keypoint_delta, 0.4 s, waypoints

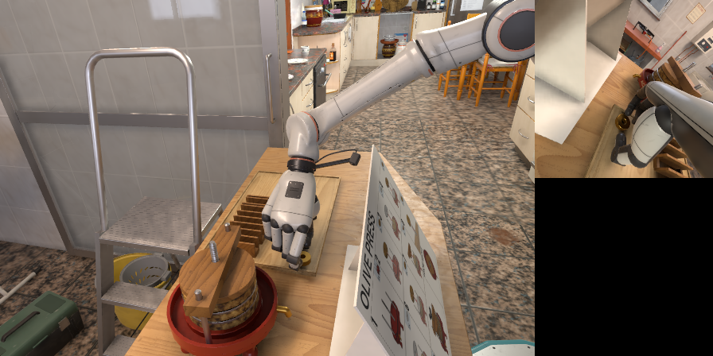R 39 543 622, -2 100 -2, -36 -3 -93, 27, tips 23 33 154, 24 100 157, 8 62 105, -14 57 94, -30 55 84. Base. Camera 555, -3 47 88, 100 7 0

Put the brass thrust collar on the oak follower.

R504503511501499504498499495t500500500i500500500m501499501r500501500l500500500 B500500500
